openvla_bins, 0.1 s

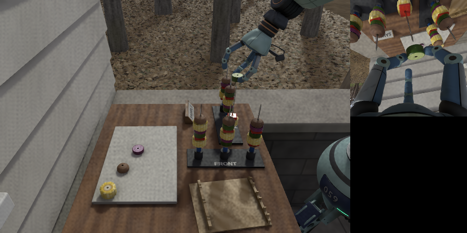R 201 -150 890, -52 74 44, -56 9 -82, 45, tips 0 -10 147, 37 22 146, -33 19 147. Base. Camera 656, -1 -82 -57

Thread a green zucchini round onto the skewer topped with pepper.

127 133 131 128 128 128 75 128 128 128 128 128 128 128 128 128 128 128 128
